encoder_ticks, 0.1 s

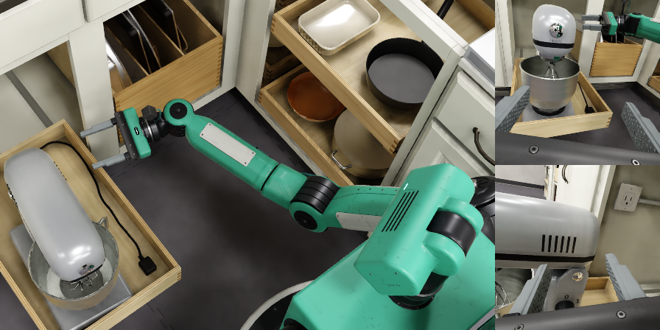R joints 41 -14 -12 51 79 -57 78, 750 165 325, 27 96 -10, 91 -22 34, 66. L joints -57 5 29 132 -64 37 -97, 285 346 285, 93 -33 -13, -34 -94 -4, 110. Torso joints 236. Camera -41 509 1757, 34 -37 -87, -62 -78 9
2519,1890,1914,2623,2944,1397,2932,66,1404,2104,2383,3553,1323,2471,947,110,236

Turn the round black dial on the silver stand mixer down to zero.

2519,1890,1915,2629,2939,1396,2939,66,1400,2107,2386,3560,1323,2467,953,110,211
